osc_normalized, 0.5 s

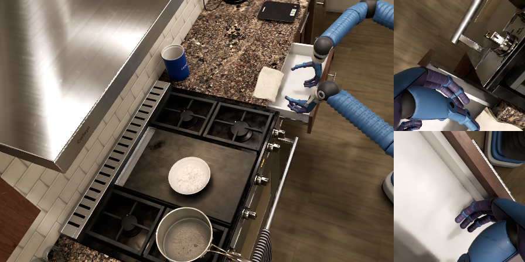R 631 -616 860, 60 -46 -65, -46 47 -75, 93, tips 15 -13 141, 23 95 142, 6 94 142, -11 96 137. L 807 -425 950, 48 -82 -31, 23 -22 95, 31, tips 15 -19 144, 23 -64 142, 6 -64 142, -11 -65 137. Camera 1418 565 2310, -9 -61 -79, -92 36 -17

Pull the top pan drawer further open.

[-0.041, 0.039, -0.005, 0.000, 0.000, 0.000, -0.62, 0.000, 0.000, 0.000, 0.000, 0.000, 0.000, 0.000, 0.012, 0.002, 0.000, 0.000, 0.000, -0.002, 0.002, 0.002, 0.000, 0.000, 0.000, 0.47, 0.000, 0.000, 0.000, 0.000, 0.000, 0.000, 0.000, 0.000, 0.000, 0.000, 0.000, 0.000]
